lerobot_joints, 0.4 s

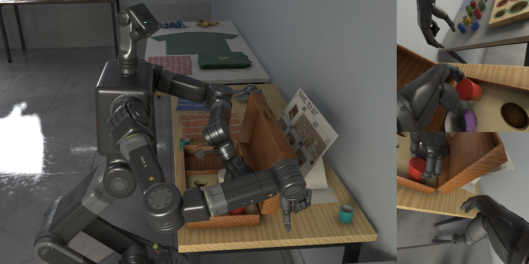R joints 48 68 -30 85 101 -80 -61, 483 -422 128, 10 -5 -99, 42 91 0, 67, tips 15 6 124, 24 88 125, 6 88 125, -10 41 66, -22 39 59. L joints 81 -13 -91 89 45 -72 60, 361 -257 81, 0 0 -100, -69 72 0, 50, tips 14 -12 124, 25 -77 125, 6 -77 125, -11 -43 56, -22 -42 51. Torso joints 250. Base. Camera 169 -1334 870, 6 89 -45, 100 -7 -1
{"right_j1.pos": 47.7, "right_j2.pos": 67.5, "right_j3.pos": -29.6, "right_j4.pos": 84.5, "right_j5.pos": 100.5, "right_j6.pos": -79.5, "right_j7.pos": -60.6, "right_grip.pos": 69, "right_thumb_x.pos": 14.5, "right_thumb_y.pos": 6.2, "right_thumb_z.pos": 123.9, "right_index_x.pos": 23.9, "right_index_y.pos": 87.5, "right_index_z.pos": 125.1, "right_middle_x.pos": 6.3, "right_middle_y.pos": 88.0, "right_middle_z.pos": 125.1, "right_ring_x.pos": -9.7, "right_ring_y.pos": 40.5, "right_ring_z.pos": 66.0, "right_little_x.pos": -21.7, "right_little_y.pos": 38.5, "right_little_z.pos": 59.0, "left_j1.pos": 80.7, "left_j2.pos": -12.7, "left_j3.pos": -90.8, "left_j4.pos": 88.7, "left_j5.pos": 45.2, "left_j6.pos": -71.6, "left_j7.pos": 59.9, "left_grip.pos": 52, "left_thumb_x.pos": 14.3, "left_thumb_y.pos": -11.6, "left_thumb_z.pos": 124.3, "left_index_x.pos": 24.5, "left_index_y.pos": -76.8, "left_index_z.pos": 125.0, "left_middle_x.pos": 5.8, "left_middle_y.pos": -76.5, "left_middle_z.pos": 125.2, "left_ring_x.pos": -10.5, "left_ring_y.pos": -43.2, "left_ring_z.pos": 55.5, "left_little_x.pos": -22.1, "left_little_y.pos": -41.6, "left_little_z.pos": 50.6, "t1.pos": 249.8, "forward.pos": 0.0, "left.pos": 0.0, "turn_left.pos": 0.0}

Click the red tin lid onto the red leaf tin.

{"right_j1.pos": 47.7, "right_j2.pos": 67.5, "right_j3.pos": -29.6, "right_j4.pos": 84.6, "right_j5.pos": 100.5, "right_j6.pos": -79.5, "right_j7.pos": -60.6, "right_grip.pos": 69, "right_thumb_x.pos": 14.6, "right_thumb_y.pos": 6.5, "right_thumb_z.pos": 123.9, "right_index_x.pos": 23.9, "right_index_y.pos": 87.3, "right_index_z.pos": 125.1, "right_middle_x.pos": 6.3, "right_middle_y.pos": 87.4, "right_middle_z.pos": 125.1, "right_ring_x.pos": -9.8, "right_ring_y.pos": 40.5, "right_ring_z.pos": 65.4, "right_little_x.pos": -21.2, "right_little_y.pos": 38.5, "right_little_z.pos": 58.5, "left_j1.pos": 80.7, "left_j2.pos": -12.7, "left_j3.pos": -90.8, "left_j4.pos": 88.8, "left_j5.pos": 45.2, "left_j6.pos": -71.6, "left_j7.pos": 59.8, "left_grip.pos": 59, "left_thumb_x.pos": 14.1, "left_thumb_y.pos": -7.8, "left_thumb_z.pos": 124.4, "left_index_x.pos": 24.6, "left_index_y.pos": -79.6, "left_index_z.pos": 125.1, "left_middle_x.pos": 5.8, "left_middle_y.pos": -80.4, "left_middle_z.pos": 125.4, "left_ring_x.pos": -10.3, "left_ring_y.pos": -42.8, "left_ring_z.pos": 55.6, "left_little_x.pos": -21.5, "left_little_y.pos": -41.1, "left_little_z.pos": 50.9, "t1.pos": 249.8, "forward.pos": 0.0, "left.pos": 0.0, "turn_left.pos": 0.0}
